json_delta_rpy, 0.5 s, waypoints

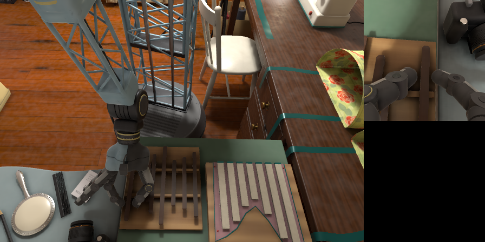R 699 203 34, 63 16 -76, 29 -95 5, 20, tips 0 -22 176, 30 125 157, 0 20 178, -30 125 157. Camera 852 397 706, -56 -16 -81, -30 95 2

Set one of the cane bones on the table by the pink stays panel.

{"arm": {"position": {"x": 0.1, "y": -0.7, "z": -2.1}, "rotation": {"roll": -0.2, "pitch": 0.1, "yaw": 0.0}, "grip": 0.06, "thumb": {"thumb_x": 0.0, "thumb_y": 5.0, "thumb_z": 0.0}, "index": {"index_x": 0.0, "index_y": 0.1, "index_z": 0.2}, "middle": {"middle_x": 0.0, "middle_y": -5.0, "middle_z": 0.0}, "ring": {"ring_x": 0.0, "ring_y": 0.1, "ring_z": 0.2}}}
